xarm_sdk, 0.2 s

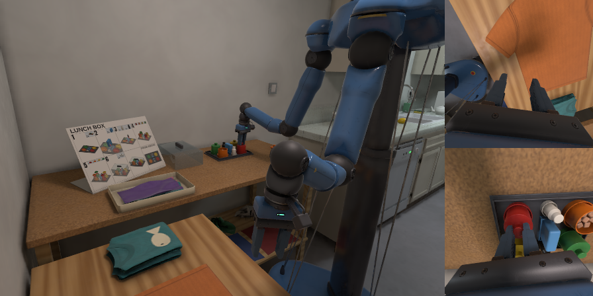R 386 -553 76, 8 -8 -99, 74 68 0, 19. L 404 529 125, 12 1 -99, 99 10 12, 47. Base. Camera 516 1019 516, -1 -96 -29, -100 0 2
right.set_servo_cartesian([386.3, -552.8, 76.4, 179.8, 6.2, 132.5])
right.set_gripper_position(174)
left.set_servo_cartesian([404.1, 529.0, 125.4, 172.9, 0.0, 95.9])
left.set_gripper_position(425)
base.move(0.0, 0.0, 0.0)

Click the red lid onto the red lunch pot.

right.set_servo_cartesian([385.9, -551.8, 80.6, 179.8, 6.1, 132.4])
right.set_gripper_position(121)
left.set_servo_cartesian([403.9, 529.0, 125.7, 172.9, 0.0, 95.9])
base.move(-0.1, 0.0, 0.0)
